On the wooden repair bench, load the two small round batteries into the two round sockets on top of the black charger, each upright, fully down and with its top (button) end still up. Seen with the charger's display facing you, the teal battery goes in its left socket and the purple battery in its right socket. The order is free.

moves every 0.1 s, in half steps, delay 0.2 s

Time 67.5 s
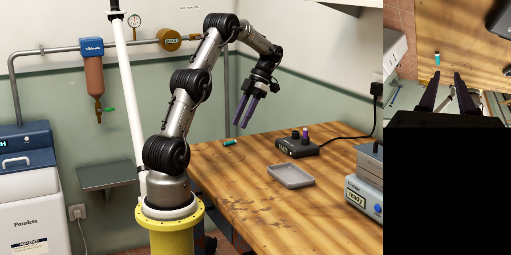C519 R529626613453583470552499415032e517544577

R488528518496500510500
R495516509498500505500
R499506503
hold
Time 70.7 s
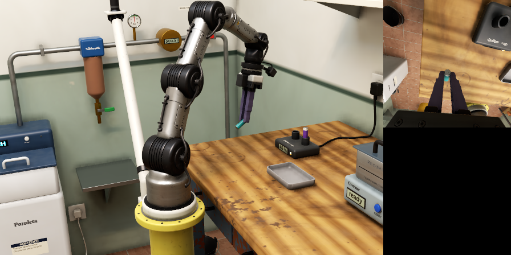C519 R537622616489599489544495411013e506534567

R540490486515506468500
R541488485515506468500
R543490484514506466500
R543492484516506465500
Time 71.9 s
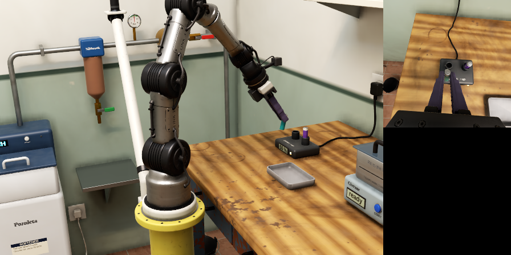C519 R566619605554582517530500405013e495526547

hold
hold
hold
R504500500
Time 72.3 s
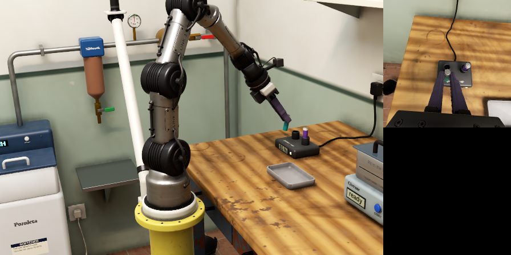C519 R567619605555582517530500405013e496526547

R510500502
R510502502
R510502502
R510500504
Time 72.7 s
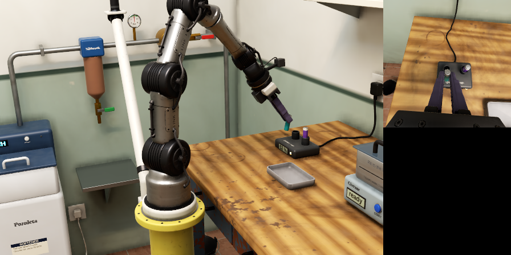C519 R568620605555582517530500405013e497527548

R510500504
R510502502
R510502502
R510502502
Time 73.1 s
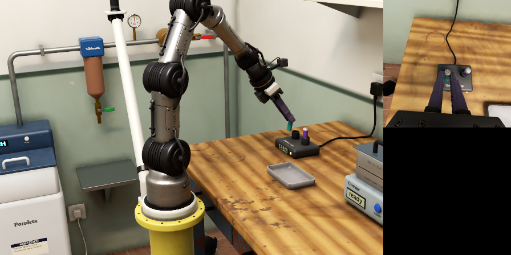C519 R571620606555582517530500405013e498527549

R510502502
R510502502
R510502504
R509502505
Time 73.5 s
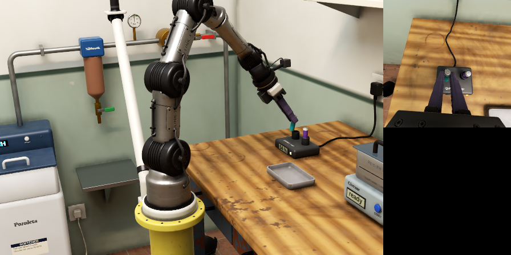C519 R573620607555582517530500405013e500528550

R508502503
R507504501
R507506501
R505508502501500497500
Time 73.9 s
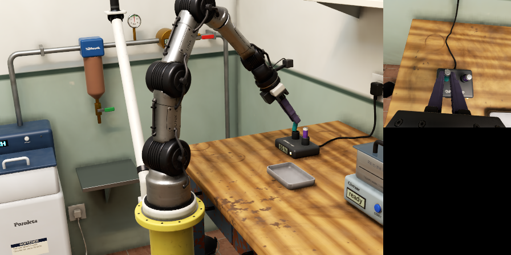C519 R575621607555582517530500405013e501528552

R503508501
R500508500501500493500
R497506499504500490500
R497504499504500488500
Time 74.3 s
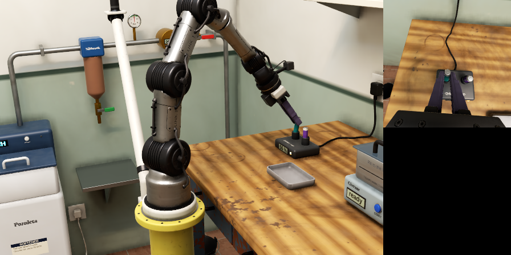C519 R576623608557580517530499405013e501529552

R497506499504500488500e491504499
R496506500505500487500
R496506500505500487500
R497506499504500488500
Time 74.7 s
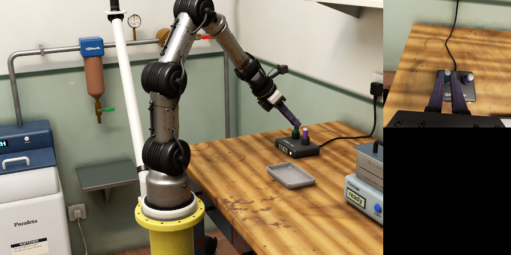C519 R575624607565574520530500405013e499531552

R497506499502500490500
R497508499
R500508500
R500506500
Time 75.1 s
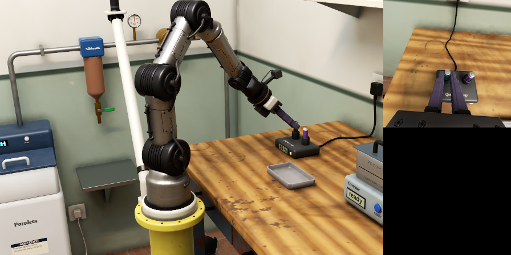C519 R574626607570569522530500405013e498533551

hold
hold
R499504498500500500518
hold
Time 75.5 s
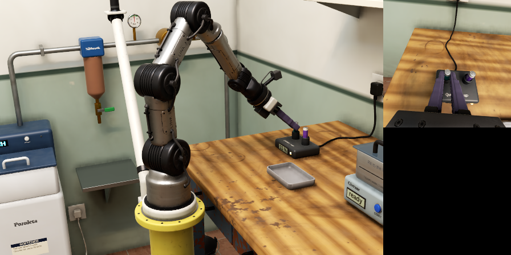C519 R574626607570568522530500405013e498534551

hold
hold
R493492499
R481476495
